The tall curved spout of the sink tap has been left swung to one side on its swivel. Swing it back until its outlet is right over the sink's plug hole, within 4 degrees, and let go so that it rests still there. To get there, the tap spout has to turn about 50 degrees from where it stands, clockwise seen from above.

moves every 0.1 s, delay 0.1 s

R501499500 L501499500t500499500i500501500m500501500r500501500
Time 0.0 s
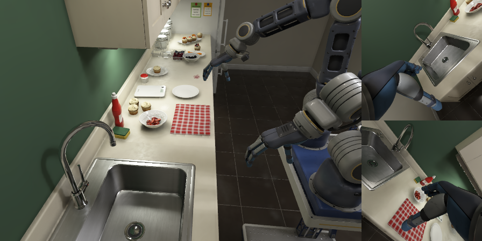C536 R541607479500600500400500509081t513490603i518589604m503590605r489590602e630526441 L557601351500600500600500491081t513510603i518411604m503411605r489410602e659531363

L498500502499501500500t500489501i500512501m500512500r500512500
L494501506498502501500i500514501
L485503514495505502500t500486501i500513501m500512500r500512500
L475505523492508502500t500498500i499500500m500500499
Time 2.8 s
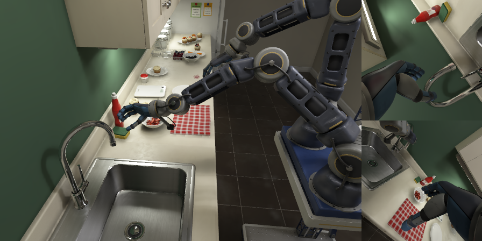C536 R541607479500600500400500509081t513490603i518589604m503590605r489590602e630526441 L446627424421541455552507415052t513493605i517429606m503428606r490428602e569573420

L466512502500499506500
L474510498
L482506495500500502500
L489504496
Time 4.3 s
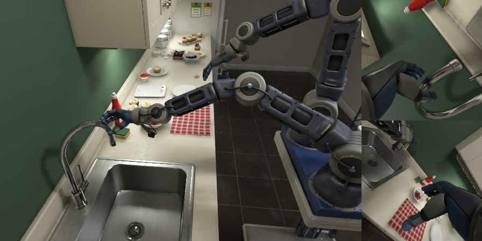C536 R541607479500600500400500509081t513490603i518589604m503590605r489590602e630526441 L432632424419536454552510415051t513493605i517429606m503428606r490428602e559588418

hold
Lt500489500i500511500m500513500r500512500
Lt500489500i500513500m500513500r500512500
Lt500497499i500503499m500501499r500506500
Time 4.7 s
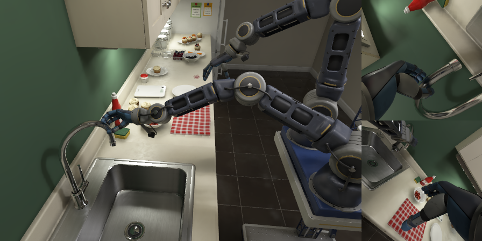C536 R541607479500600500400500509081t513490603i518589604m503590605r489590602e630526441 L432632424419536454552510415026t513481605i517442606m503443606r489442602e559588418

Lt501485495i500508497m500501498
Lt503473488i500513494m500503496
Lt504466483i499518492m500508496
L503498499500501500500t504470485r500505498
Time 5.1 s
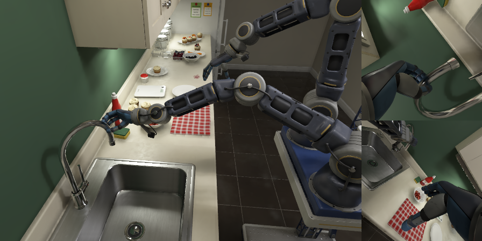C536 R541607479500600500400500509081t513490603i518589604m503590605r489590602e630526441 L432632423419536454552510415017t513474603i518445604m503444604r489444602e559588418

L506498497500503500500t504467484i499523491m500512497r501508497
L510498491500507500500i500524490
L514498485500511500500t504467483r501506498e497471474
L517499479500515500500t504466482i496522491m501511496e495469466
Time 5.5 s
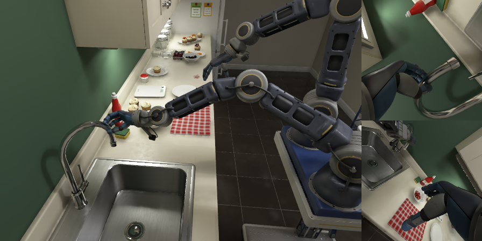C536 R541606479500600500400500509081t513490603i518589604m503590605r489590602e630526441 L435632420415536462544509410017t514476604i523447604m503446604r490447601e559580412

L518499476500517500500e494474463
L517500474500518500500
L516500474500518499500t503464481i489521490m500509496r500503499
L514500473500518499500
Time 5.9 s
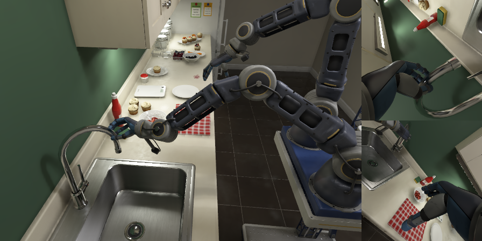C536 R541607479500600500400500509081t513490603i518589604m503590605r489590602e630526441 L441632410408535485520510403017t514476604i526448605m503447604r490448601e557571397

L512500472500518499500
L510499470500518500500t504466483
L508498470500518500500
L506498470500517500500
